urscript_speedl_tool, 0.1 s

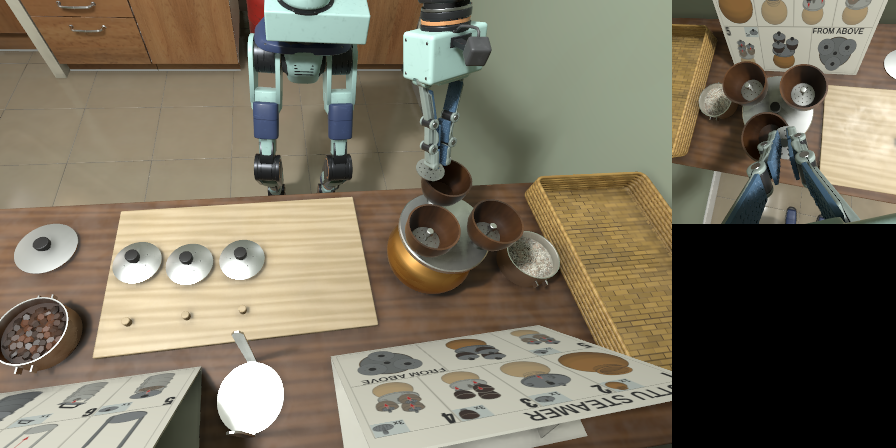R 202 419 401, 19 91 -37, -87 -1 -49, 11. Camera 684, 8 85 53, 100 -9 0

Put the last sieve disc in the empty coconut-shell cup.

speedl(in_tool([0.018, -0.034, 0.008, 0.06, 0.00, -0.06]), a=5)
rq_move(255)
